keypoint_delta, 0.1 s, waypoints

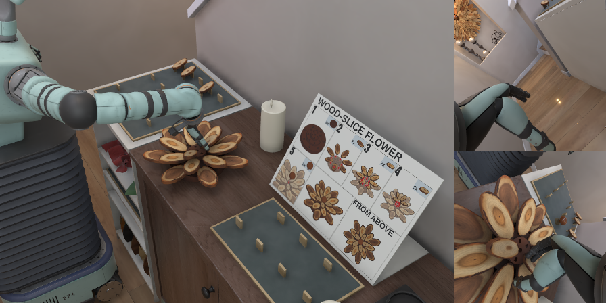R -83 916 1191, 46 88 -14, -37 33 87, 38, tips 13 12 105, 17 61 105, 3 64 104. L -844 1009 1885, 1 100 0, -86 1 -51, 81, tips 13 10 103, 18 -89 104, 3 -90 105. Base. Camera 1816, -1 62 78, 100 1 0

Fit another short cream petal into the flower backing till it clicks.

R502500499504496490494504510t500496500i502515500m501510502 L503499499498499501497501501t500500500 B500501500
